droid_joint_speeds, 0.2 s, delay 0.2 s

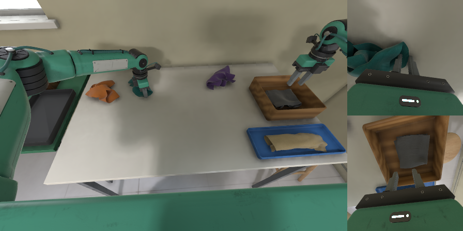R joints 101 69 -104 81 -85 87 11, 601 -566 152, 0 0 -100, 1 -100 0, 40. L joints 91 20 -112 70 98 -69 -26, 704 121 14, 1 -1 -100, -96 -27 0, 18. Torso joints 571. Head -3 53. Camera 129 -6 573, 60 -3 -80, -5 -100 0

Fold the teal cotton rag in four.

[0.00, 0.00, 0.00, 0.00, 0.00, 0.00, 0.00, 0.64, 0.00, 0.00, 0.00, 0.00, 0.00, 0.00, 0.00, 0.88, 0.000, 0.00, 0.00]
